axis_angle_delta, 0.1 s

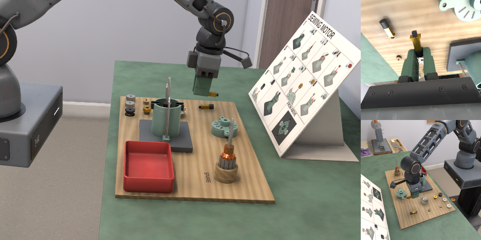R 523 251 887, -10 -2 -100, 13 -99 0, 12. Base. Camera 505 -1205 1409, -2 92 -39, 99 5 8

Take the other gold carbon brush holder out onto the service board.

position: 0.6 0.7 -4.2; rotation: 0.88 0.48 -0.03 0.2; gripper: 0.0
base: 0.0 0.0 0.0
